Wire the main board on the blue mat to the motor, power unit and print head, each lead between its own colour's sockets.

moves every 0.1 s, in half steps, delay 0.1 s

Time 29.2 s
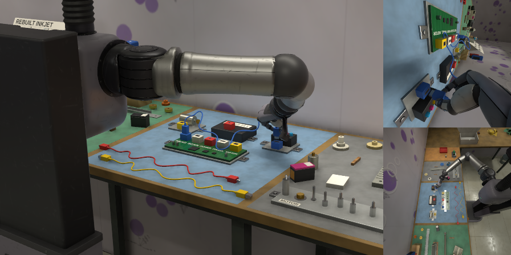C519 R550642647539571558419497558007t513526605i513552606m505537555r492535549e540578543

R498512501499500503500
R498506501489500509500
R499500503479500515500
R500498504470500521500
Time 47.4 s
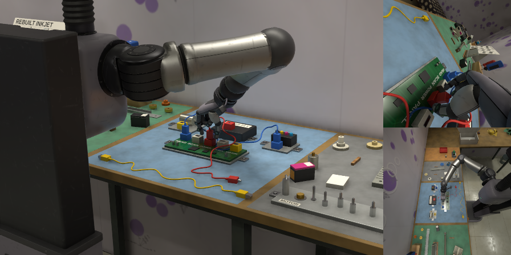C519 R504645652504599515419495558022t513515604i513564605m505536564r492534557e538569570

R487458468490480495500m500501500
R492462458481468493500m500499498
R497472450472454489500m500498497
R501478445467444488500m500499497
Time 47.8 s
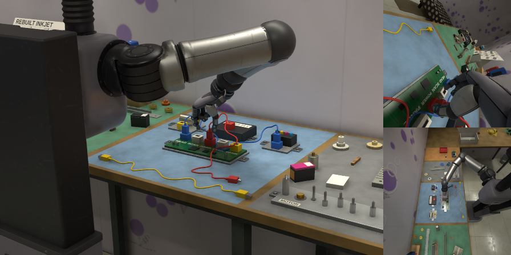C519 R502639646506599510413500550024t513515604i513564605m505538565r492534556e538565568

R500486443462440488500e490492530
R502488442462438488500
R502494442461438487500
R502496442463438486500
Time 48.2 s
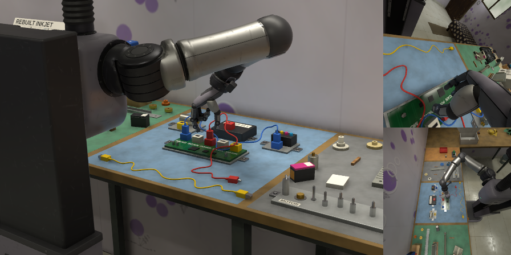C519 R502636636512599493402513517023t513515604i513564605m505537563r492534556e536563572

R501502441463438486500
R501506441463438486500
R501512441461438487500
R501518441461438487500
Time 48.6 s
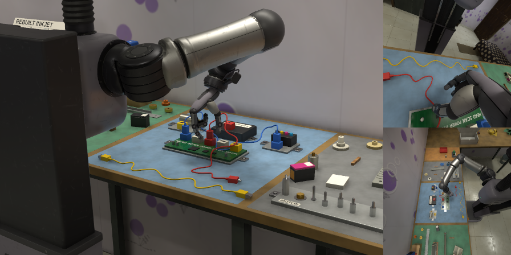C519 R504636625526594478405520476023t513515604i513564605m505537563r492534556e533561579

R500522439461438487500e478510544
R500526439463438486500
R500530439464438487500
R500534439464438487500
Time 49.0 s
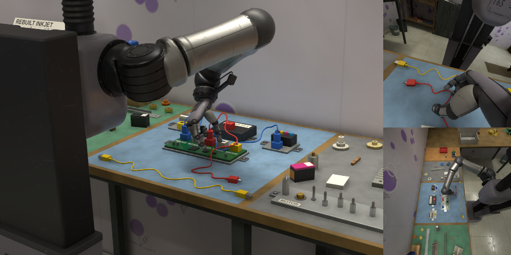C519 R505639615543585471423518438023t513515604i513564605m505537563r492534556e529562587

R500536439464440487500
R500534443467444488500
R499528453475456490500
R499520468481468493500e483522525
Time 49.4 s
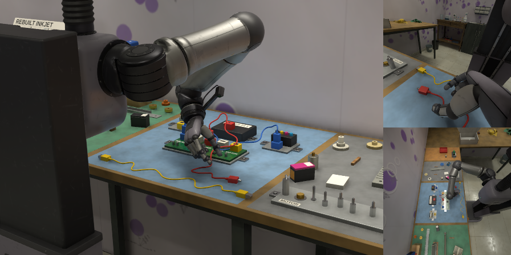C519 R506645604560575472452506413023t513515604i513564605m505537563r492534556e523565595

R500512481
hold
hold
R497500499500500500500
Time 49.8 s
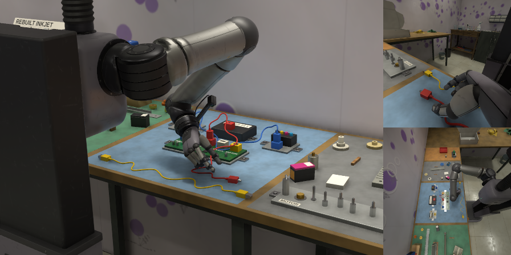C519 R506648600566571475465500406023t513515604i513564605m505537563r492534556e521568598

R497498499
R499500498t500503500i500497500
R514504492500502500500t500505500i500496500m500500499r500500499
R529512482500506500500t500503500i500497500m501500500r500500499
R542520474500508500500t500504499i500496499m500500499
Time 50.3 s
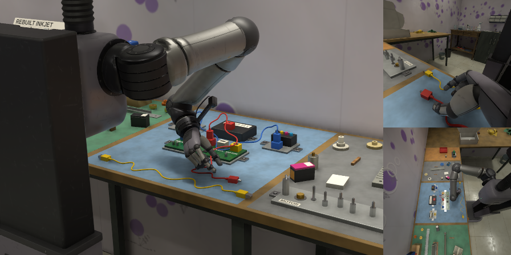C519 R507649599566571475464500407019t513518604i513561605m505537562r492534555e522568598

R544528473t499500500i500499500m500500501r500500501
R534528479500504500500t500499500i500501500
R520524490t500502500i500498500
R507516496t500504500i500496500
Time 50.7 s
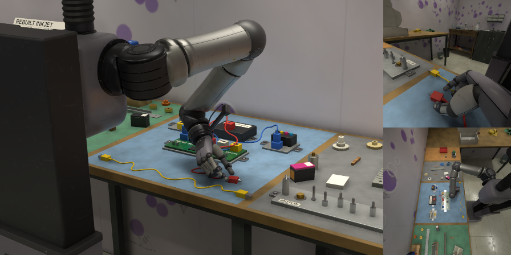C519 R514653595565571472461500408017t513519604i513560605m505537563r492534556e525569594

hold
R498504501t500504500i500496500
Rt499504500i500496500
Ri500496500
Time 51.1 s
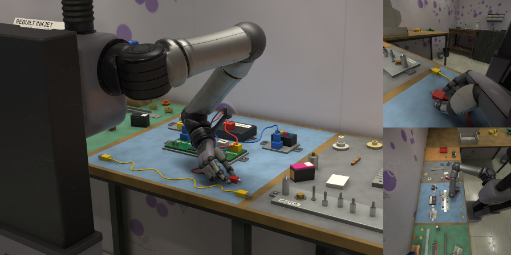C519 R515655595565571472461500408011t514523604i513556605m505537563r492534556e525570594

Rt499504500i500495500
Rt499504500i500495500
Rt499505500i500494500
Rt499503499i500495498m500500499r500500499
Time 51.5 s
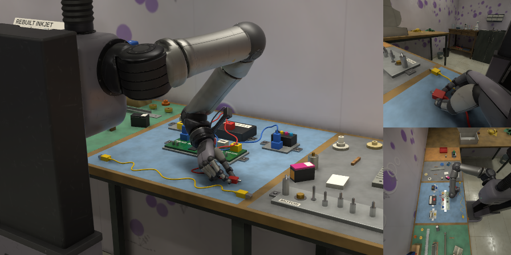C519 R515655595565571472461500408007t514525605i513554606m505537563r492534556e525570594

Rt500507498i501491497m500500497r500500498
Rt500511496i502488495r500500497
R498500501i502489496m500500497
R498492501502502499500t500512496i502488496m500500497r500500498e506498491
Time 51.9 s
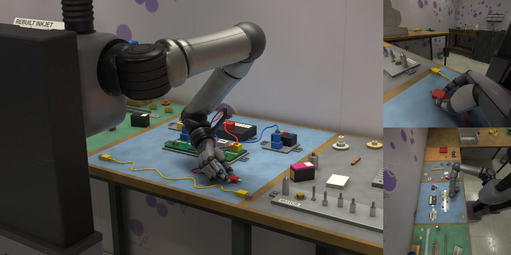C519 R515655595565571472461500408006t514526604i513552605m505537560r492534553e525570594

R499478506504504500500r500500498
R501458521514510503500t500508498i501492498m500500497r500500498
R503442538523520507500t500505499i500495499r500500498
R504432559537530510500m500500498r500501498
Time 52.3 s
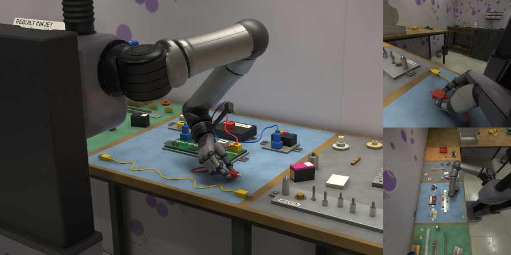C519 R515651597563573473457504410006t513526604i513552605m505537557r492534551e526568592

R504428575548538513500
R505430584553542514500e525456435
R506432586556544515500e523470439
R506438586556546515500
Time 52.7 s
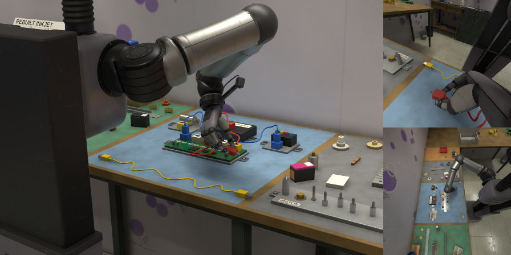C519 R516639610552584482438523425006t513526604i513552606m506537555r492535549e530559583

R506444588556546515500
R504452587556546515500
R504458587557544516500
R504466587557544516500
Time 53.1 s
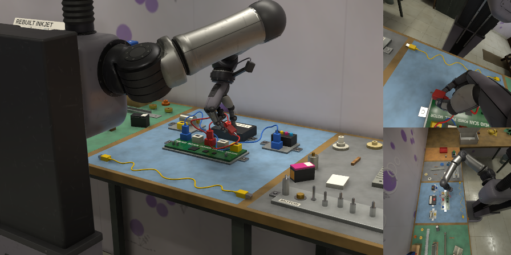C519 R517630626541591499418537456006t513526604i513552606m506537555r492535549e533555574

R503472585557544516500m500500501
R503482585556546515500t501506498i501493498
R503490585556546515500t501508498i501492498m500501500e514522473
R502498586556544515500t501509498i501491498m500500499r500501499
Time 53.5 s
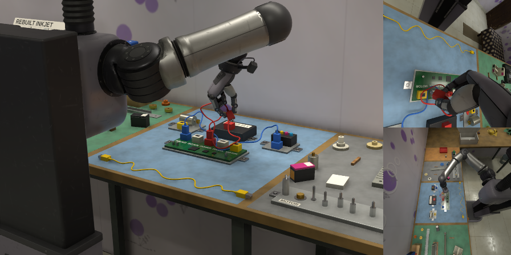C519 R517626641535591520407537493006t513526604i513552606m506537556r492535549e535556568

R502504586557544516500t501510498i501490497m500500498
R502512586557544516500t501511497i502489496m500500498r500501498
R501516584556544515500t501512497i502488496
R500520575550540512500t501512496m500501499
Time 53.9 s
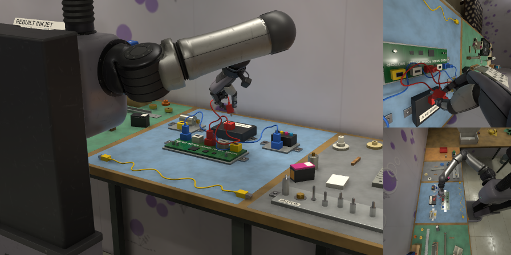C519 R518627657535585541407524529006t513526605i513552605m506537554r492536548e537560566

R499522567546536509500e492498529
R497524556539530509500m500500499e493506530
R492528545531522509500
R492532536524516509500
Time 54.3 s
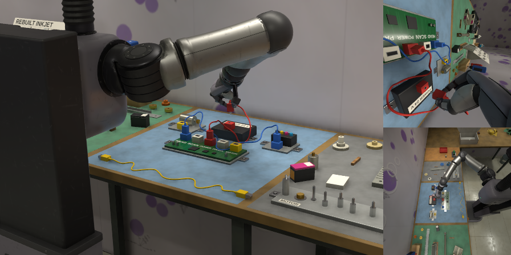C519 R519630669541574553416508553006t513527604i513552606m506538553r492536547e536561569

R495530522517510504500
R502524511t501508498i501491498
R501512502504502500500t501505499i501494499m500500501
R498504501i501494498m500500502r500499501
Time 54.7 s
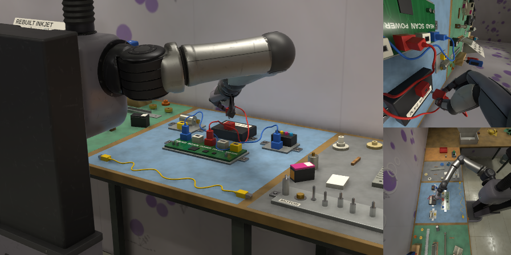C519 R519635673542570557419501558006t513526604i513552606m506538553r492536547e538572570

Rr500499502
Rm500500502
hold
R497500499
